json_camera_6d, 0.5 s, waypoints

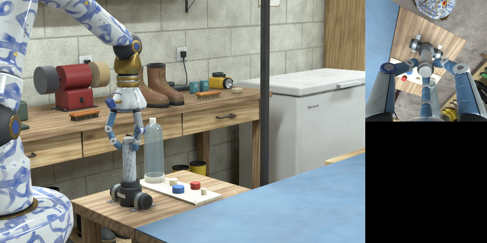R -138 58 1538, 1 99 13, -58 -10 81, 32, tips 0 -27 146, 21 13 146, -17 10 145. Base. Camera 515, -2 -98 -19
{"arm": {"position": [-0.138, 0.058, 1.538], "rotation": [-0.813, 0.081, -0.577, -0.582, -0.100, 0.807], "gripper": 0.032, "thumb": [0.000, -0.027, 0.146], "index": [0.021, 0.013, 0.146], "middle": [-0.017, 0.010, 0.145]}, "base": [0.000, 0.000, 0.000]}

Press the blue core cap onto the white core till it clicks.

{"arm": {"position": [-0.117, 0.032, 1.561], "rotation": [-0.800, 0.105, -0.591, -0.600, -0.114, 0.792], "gripper": 0.048, "thumb": [0.000, -0.032, 0.146], "index": [0.028, 0.016, 0.147], "middle": [-0.027, 0.016, 0.146]}, "base": [0.000, 0.000, 0.000]}
